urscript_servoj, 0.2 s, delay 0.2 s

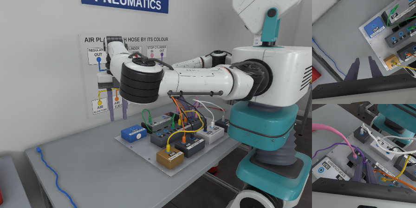R joints 91 -7 -104 57 -63 107 33, 387 0 73, -47 -26 -84, -51 86 2, 13. L joints 108 75 -95 101 -83 101 -1, 419 421 171, 0 1 -100, -46 -89 0, 36. Torso joints 373. Base. Camera -167 799 462, 67 -66 -33, -70 -71 1
servoj([1.5924, -0.1196, -1.8098, 0.9862, -1.1003, 1.8630, 0.5700]) # right
rq_move(230) # right
servoj([1.8825, 1.3009, -1.6623, 1.7608, -1.4527, 1.7638, -0.0152]) # left
rq_move(184) # left
set_torso([0.373])
set_base([0.000, 0.000, 0.0000])

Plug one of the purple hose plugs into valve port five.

servoj([1.5759, -0.1326, -1.8186, 0.9582, -1.1084, 1.8593, 0.5537]) # right
rq_move(255) # right
servoj([1.8814, 1.2986, -1.6629, 1.7567, -1.4527, 1.7631, -0.0169]) # left
set_base([0.000, 0.000, -0.0003])
